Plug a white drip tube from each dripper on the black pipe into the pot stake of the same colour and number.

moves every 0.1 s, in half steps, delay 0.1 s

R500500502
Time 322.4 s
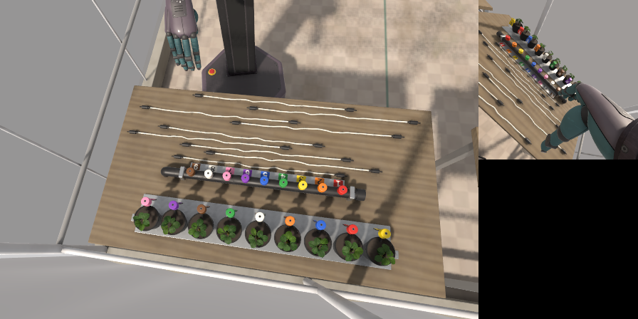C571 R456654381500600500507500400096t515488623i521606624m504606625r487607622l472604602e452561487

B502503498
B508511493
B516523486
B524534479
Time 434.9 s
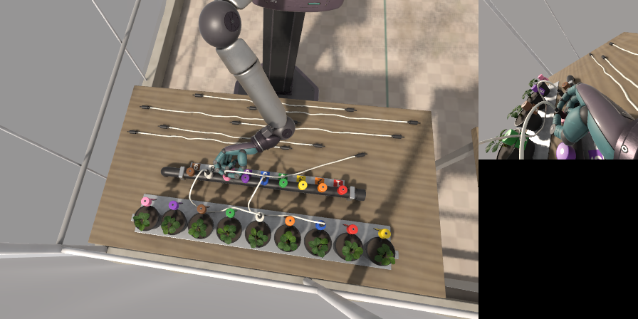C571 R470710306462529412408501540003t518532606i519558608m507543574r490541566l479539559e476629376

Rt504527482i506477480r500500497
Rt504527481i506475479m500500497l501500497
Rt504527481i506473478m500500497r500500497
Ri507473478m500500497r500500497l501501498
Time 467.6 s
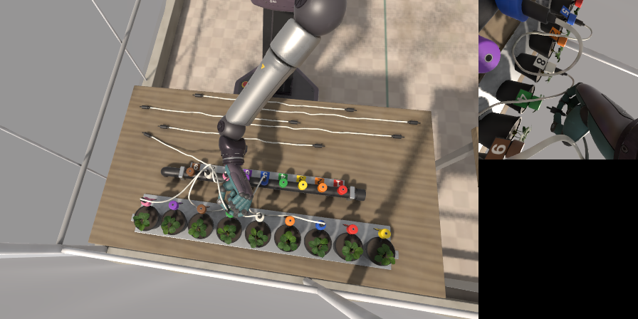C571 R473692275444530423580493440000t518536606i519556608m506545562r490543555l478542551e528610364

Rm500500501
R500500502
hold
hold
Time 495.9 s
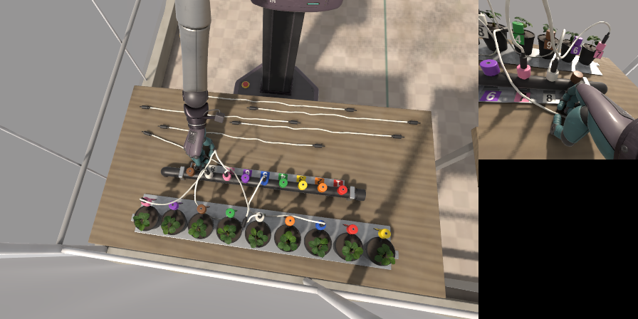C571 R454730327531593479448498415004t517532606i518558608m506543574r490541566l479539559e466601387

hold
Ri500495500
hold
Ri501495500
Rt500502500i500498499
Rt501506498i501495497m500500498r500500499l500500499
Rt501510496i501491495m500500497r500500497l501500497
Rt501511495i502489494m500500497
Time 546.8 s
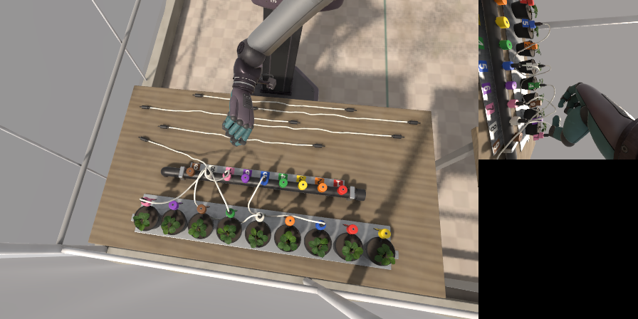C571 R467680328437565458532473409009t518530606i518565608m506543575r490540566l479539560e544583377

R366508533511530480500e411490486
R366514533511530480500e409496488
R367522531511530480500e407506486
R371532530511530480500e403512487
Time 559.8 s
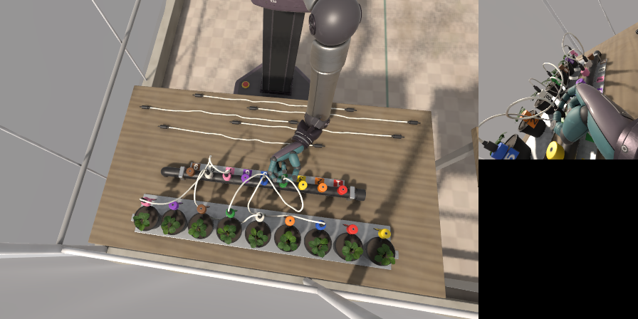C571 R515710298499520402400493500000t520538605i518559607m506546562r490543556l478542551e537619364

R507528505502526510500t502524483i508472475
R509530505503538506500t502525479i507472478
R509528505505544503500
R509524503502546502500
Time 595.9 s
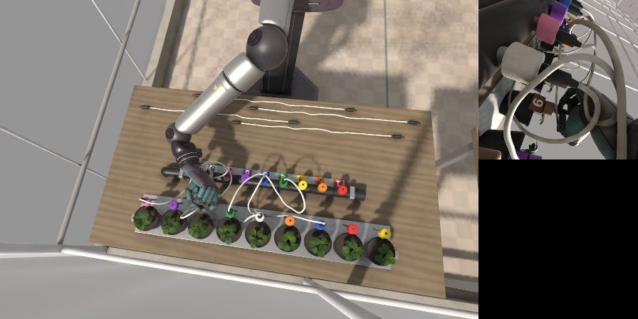C571 R453699277476524406594484471000t509541604i518559608m507545563r490543556l478542551e503639365

R492526511498528500500
R494528511498538500500
R494528511498544500500
R496528511500548500500
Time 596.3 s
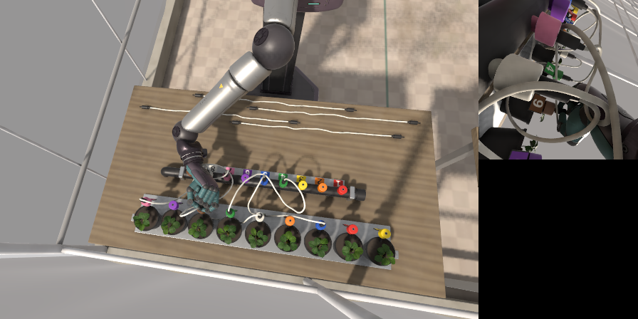C571 R452699277462522410589482458000t509541604i518560608m507545563r490543556l478542551e510635364

R496530511502546500500
R496530511502534500500
hold
hold
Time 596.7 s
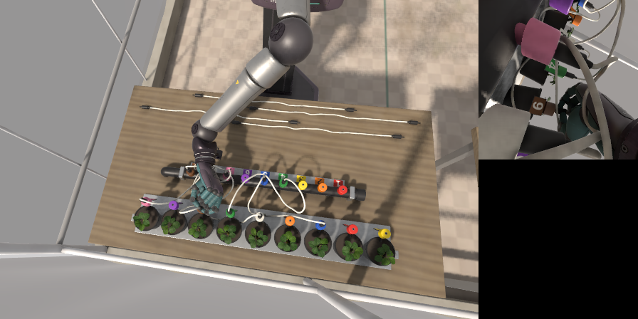C571 R452699278443521421577481439000t508542603i518559608m507545563r490543556l478542551e517631363

hold
hold
hold
hold
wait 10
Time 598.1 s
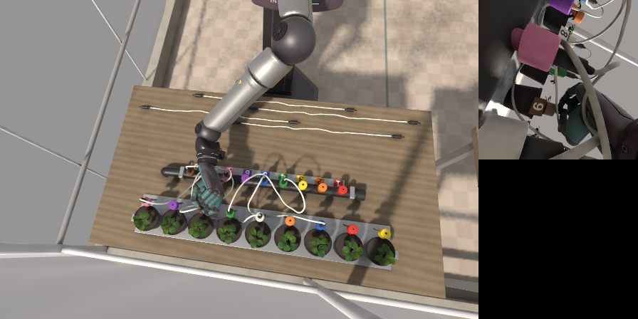C571 R452700278442521422576481438000t507542603i518559608m507545563r490543556l478542551e517631363

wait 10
R493518509e506512501
R495510507
R496502503
R498494500
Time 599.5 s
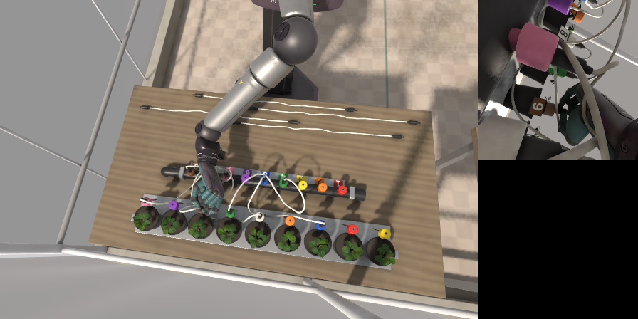C571 R452699278441522422576482438000t508541604i518559608m507545563r490543556l478542551e518631362

R498490500
R498484502
R498478502
R500476502
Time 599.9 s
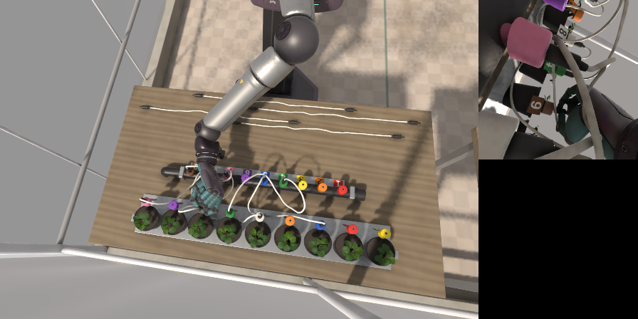C571 R451698278441522422576482437000t511541604i519559608m507545563r490543556l478542551e519629362

R500482502
Rt511523483i507471479m500500499
Rt510520486i505474483m500501498r500501498l500501499
Rt509516490i504477487
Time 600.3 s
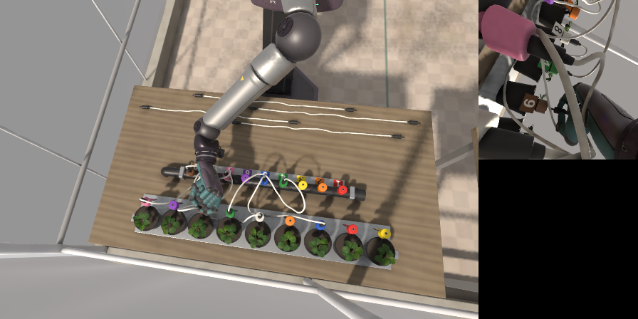C571 R452695278441522422576482437000t510539605i519558608m507546561r490544555l478543550e520627362

Rt509513493i504481490
Rt509514492
Ri503483489m500499501r500500501l500499501
R501500504
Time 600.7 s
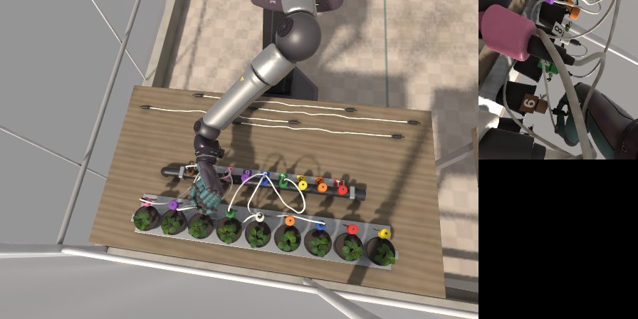C571 R452695278441522422576482437000t511537606i518556609m507546561r490544554l478543550e520627362

hold
hold
hold
R502500500500500502500
R504502499503500506500
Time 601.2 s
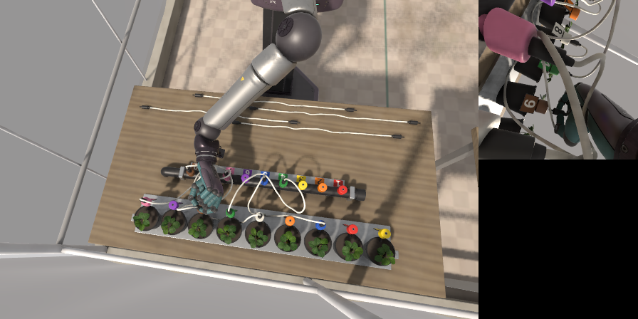C571 R452696278441522422576483437000t512537606i519556609m507545562r490544555l477542550e520627362

R504504499
R502504500501500506500
R500506500
R500508500
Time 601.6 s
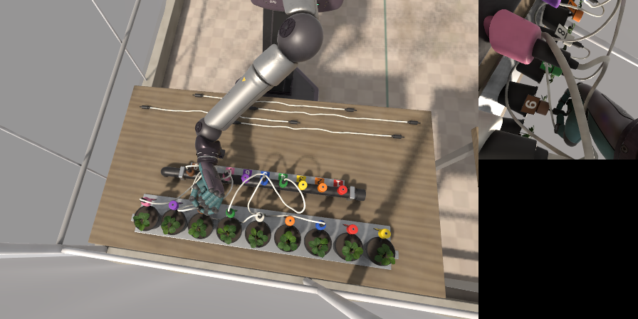C571 R452696277440521423577486437000t512537606i519556609m507545562r490544555l477542550e521628362

R500508502
R499510504
R499512506t509519489i504481487m500500501
R497514507t509522486i504478483
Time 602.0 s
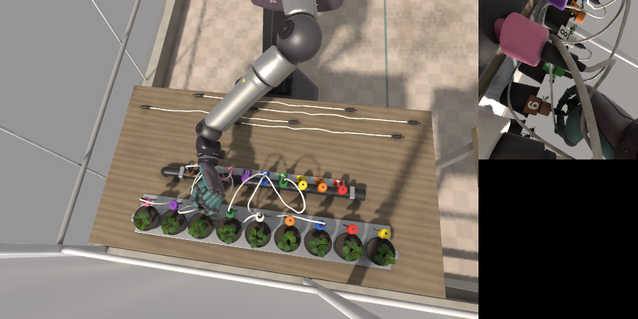C571 R452698277440520422577486437000t511537606i519556609m507545562r490544555l477542550e520629362

Rt510525484i505476481
Rt511527481i507474478
Rt512529478i507472475l501500500
Rt512529477i507471473
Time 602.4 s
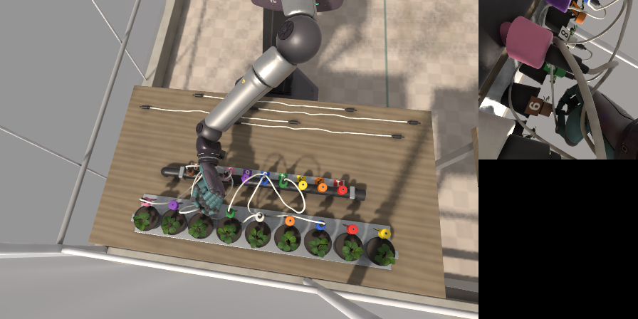C571 R453698277440520422577486437000t509538605i519557609m507545563r490544555l478542550e520630362

Rt513529477
hold
hold
R495506509500502498500
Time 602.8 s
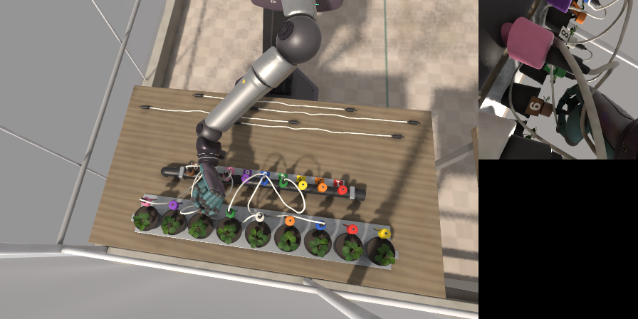C571 R453698277440520422577486437000t509539605i519557609m507545563r490544555l478542550e520630362

R494506511499502494500
R492506511
hold
R493506509500500500500
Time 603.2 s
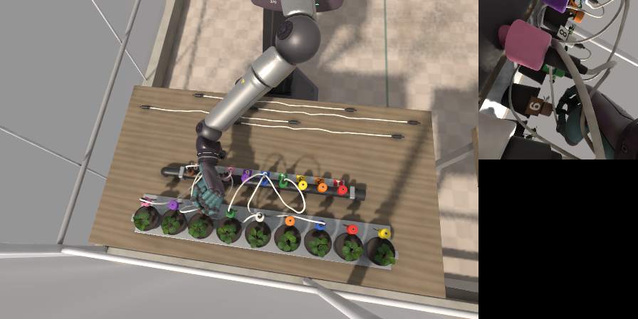C571 R452698278441521422576483437000t509540605i519558609m507545563r490544555l478542550e520629362

hold
hold
R493508509
R491510509
R492514511500502498500
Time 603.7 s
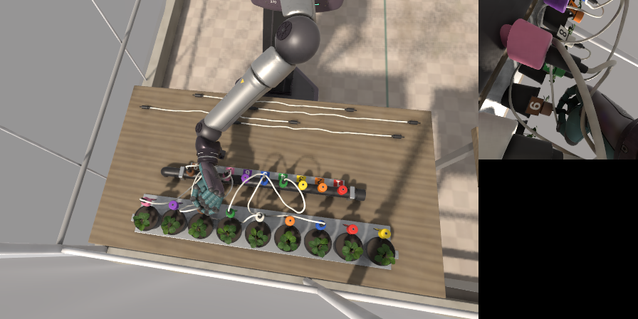C571 R452698278441521422576483438000t509541605i519559609m507545563r490544555l478542550e519630362

R492518511497502494500
R492524511497502494500
R492526511497500494500
R492524511
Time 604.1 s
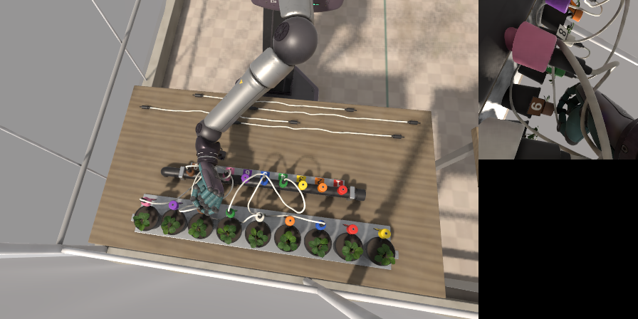C571 R452699278441521422575479438000t508542604i519559608m507545563r490544555l478542550e518631363

hold
hold
hold
R493514509
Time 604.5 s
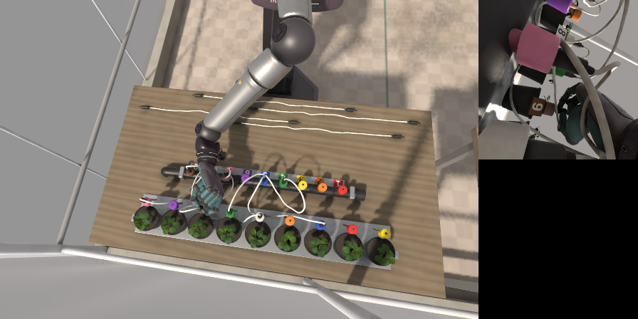C571 R452699278442521421575477438000t508542604i519560608m507545563r490544555l478542550e517631363

R495510509
R497506507
R499502504t514525479i507469476r500499500
Rt512518486i505474482m500499503r500498502l501499502
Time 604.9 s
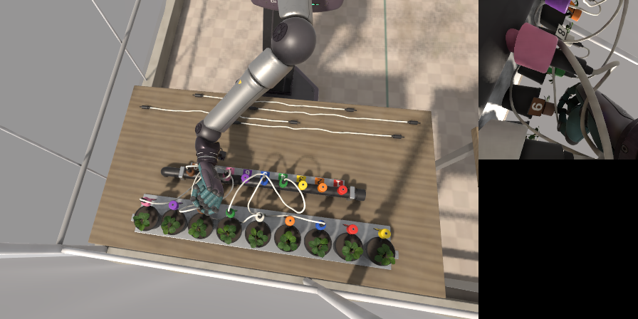C571 R452699278442521422575478438000t509542604i519560608m507545563r490544555l478542550e518631363

Rt508502497i501490494m500498507r500496504l501499503
Rt506490503i499503499m500499507r500499506l501498507
Rt506489503i499506499m500500506r500499508l500498505
Rt507489504i499507500m500500502l500499503
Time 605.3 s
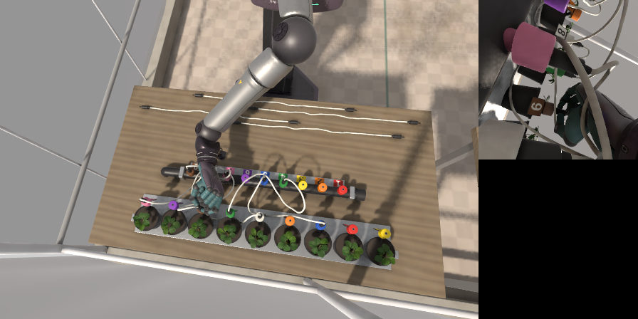C571 R451700278441522422575479438007t515531607i518563607m507544571r490541563l479539557e518631363

Rt504494500m500500502r500499504l500500502
Rt502499499i500501500m500500503l500500502
Ri500499500
R500492502504498501500t499502499l500500501
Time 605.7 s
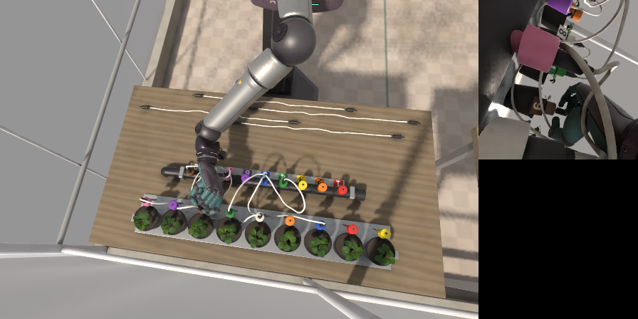C571 R451700279441521422575479438011t518528607i517565608m507543573r490540566l478539559e518631363

R502484500509496503500
R502474498513494506500
R503468495517492507500
R503468495515492508500
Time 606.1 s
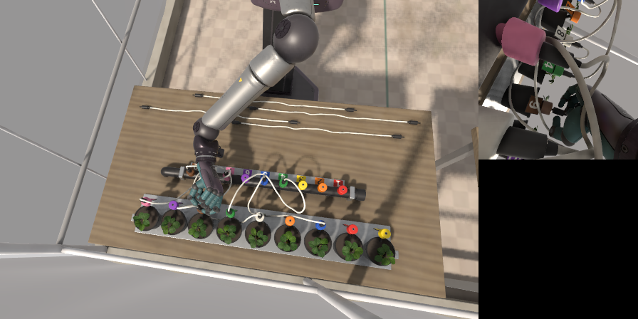C571 R452696278443525422578485439010t517530606i518565608m507543574r490540566l478539559e519627362

R502476498513494506500
R500486500
hold
hold
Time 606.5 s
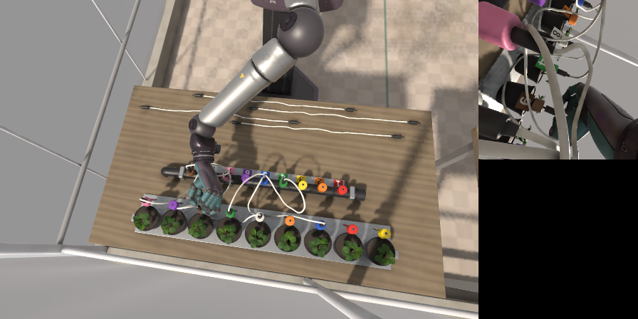C571 R452694277445528422580491440009t517530606i518565608m507543574r490540566l478539559e521624362

R500498502
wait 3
R498502502503498495500
R496506503505496493500
R494508501506496489500
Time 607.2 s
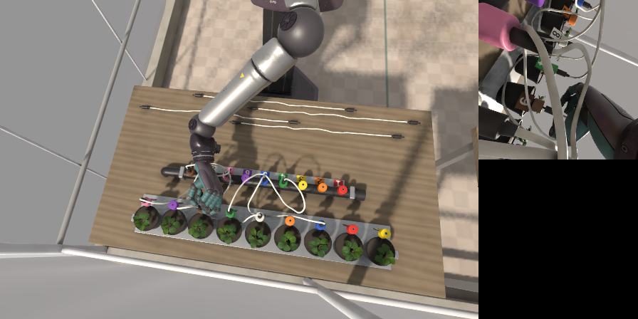C571 R452694277446530422580490441009t517530606i518565608m507543574r490540566l478539559e520624362

R496510501508496489500
R498508500506496489500
R498506502505496493500
hold
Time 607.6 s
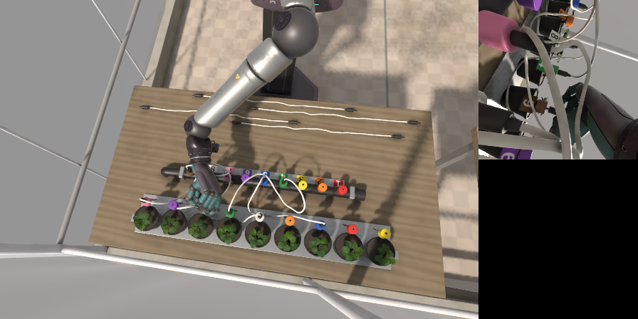C571 R452696277450537422581487442009t517530606i518565608m507543574r490540566l478539559e517624362

hold
hold
Rt500504500i500495500
hold
Ri500495500
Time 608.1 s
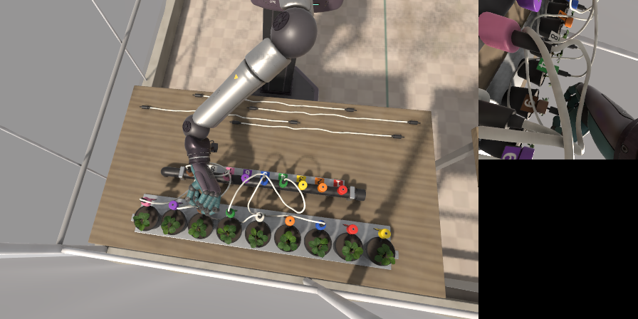C571 R452696277450537422581487443007t517531606i518563608m507543574r490540566l478539559e517624362

Rt500502500i500495500
Rt500502500i500495500
Rt500498500i500499500
Rt501510494i502489493m500500499r500501499l501500499
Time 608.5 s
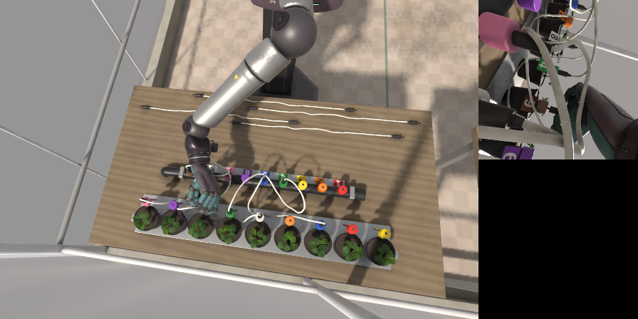C571 R452696277450537422581487443002t517533607i518558609m507543574r490540566l478539559e517624362

Rt503522486i505480484m500500497r500500497l501500498
Rt505529479i507475478l501500497
R498500502t505527481i506476480m500500497r500500497
R500502502t505528481i507474479m500500497r500500497l500500498
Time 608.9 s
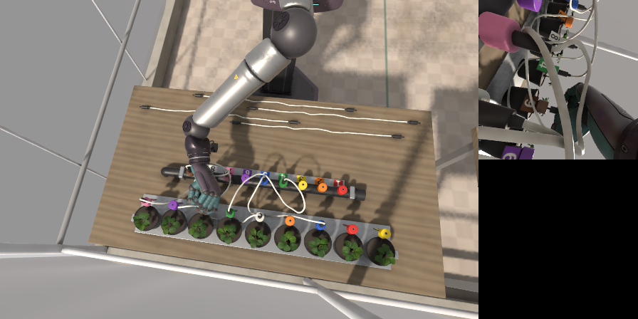C571 R452696277450537422581488443000t517536604i519556606m507544571r490540563l479540557e517624362

R500504502m500500497r500500497l500500498
R500506502m500500497r500500497l500500498
hold
Rm500500497r500501497l500501498
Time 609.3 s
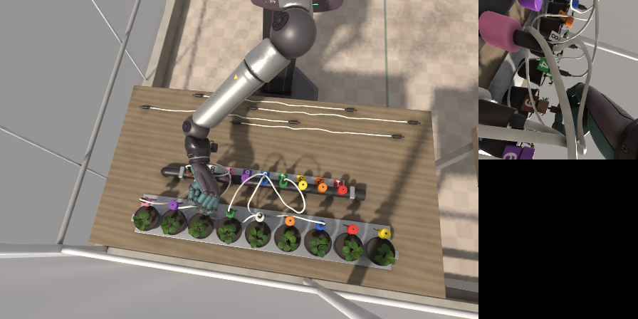C571 R452697277450537421581487443000t516537604i519557607m507544567r491540560l479540554e517625362

hold
R501504504m500500497l500501498
Rm500501498r499501499
hold
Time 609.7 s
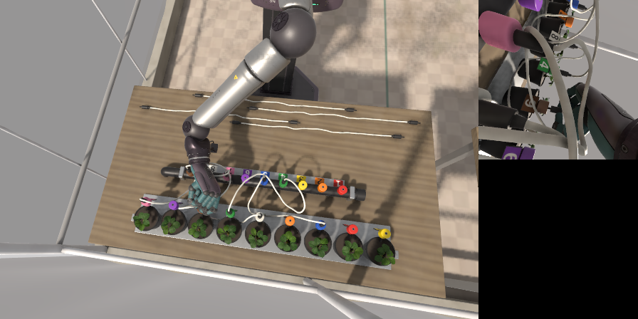C571 R452697277450537421581487443000t516537604i519557607m507544564r491541557l479541552e517624362

R499506504497500496500
R499508504495500493500m500501499r500501499l500501499
R497516507492500489500
R495524507490498487500
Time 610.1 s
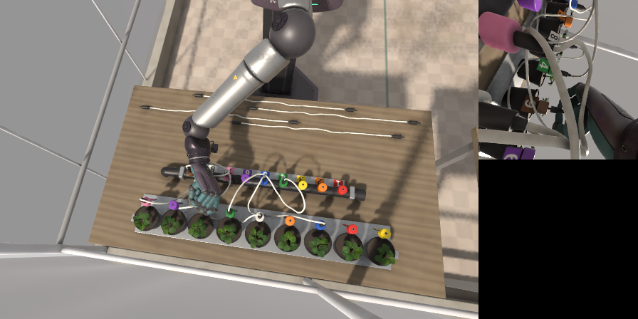C571 R452697277451537421581484443000t516538604i519557607m507545563r490542557l478541551e515625363

R493530507490488485500
R491532507492476485500
R491534507494466489500
R493532507497460492500t509523485i507471476r500501499
